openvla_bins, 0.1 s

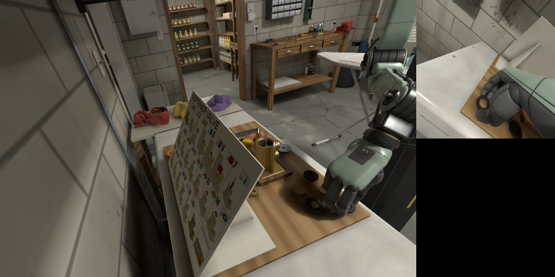R 352 166 477, 11 83 54, -92 30 -27, 35, tips 19 27 149, 31 81 150, 8 81 150, -14 49 78. Base. Camera 476, -13 -83 -55

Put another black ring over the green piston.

128 127 128 128 128 128 43 128 128 128 128 128 128 128 128 128 128 128 127 128 128 128
